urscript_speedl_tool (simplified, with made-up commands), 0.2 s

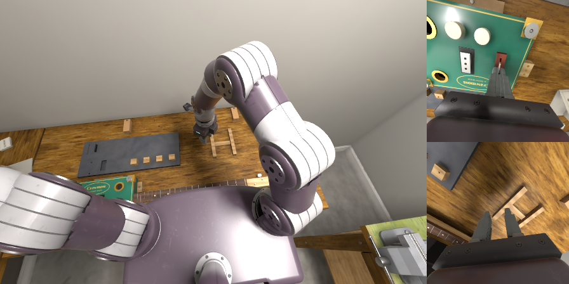R -30 677 389, 0 100 0, 49 0 87, 31. L -502 709 128, 0 100 7, -99 1 -14, 2. Base. Camera 786, 0 88 48, 100 0 0

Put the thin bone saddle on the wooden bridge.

right: speedl(in_tool([0.000, 0.000, 0.000, 0.00, 0.00, 0.00]), a=5)
right: rq_move(171)
left: speedl(in_tool([0.017, 0.006, 0.001, 0.00, 0.00, 0.00]), a=5)
left: rq_move(254)
set_base([0.000, 0.000, 0.00])
